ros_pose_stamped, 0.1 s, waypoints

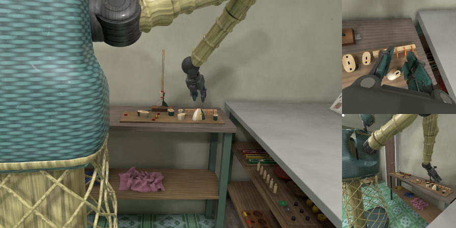R 686 -576 128, 57 -32 -76, -49 -87 0, 35. Base. Camera -826 -316 463, 96 -7 -28, -6 -100 3
pose: {position: {x: 0.6860, y: -0.5765, z: 0.1283}, orientation: {x: 0.906, y: -0.238, z: 0.338, w: 0.086}}
gripper: {position: 0.0347}
base: {forward: 0.0000, left: 0.0000, turn_left: 0.000}

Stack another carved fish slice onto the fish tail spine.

pose: {position: {x: 0.6717, y: -0.6213, z: 0.1035}, orientation: {x: 0.922, y: -0.188, z: 0.334, w: 0.063}}
base: {forward: -0.0001, left: 0.0000, turn_left: -0.001}
